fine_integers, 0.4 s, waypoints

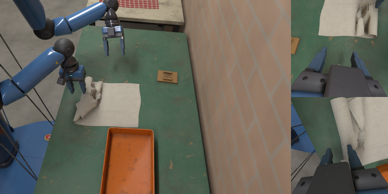R 350 51 840, 13 0 -99, 99 4 13, 42. L 475 274 886, 19 -61 -77, -98 -4 -21, 68. Camera 641 -739 1708, 0 68 -74, 99 9 8
34993,5075,83983,21003,21942,1368,4185,47544,27418,88553,18810,-19326,8676,6757

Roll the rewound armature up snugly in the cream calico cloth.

38324,5195,83656,21001,21945,1381,4185,47565,27424,88539,18810,-19324,8674,6757
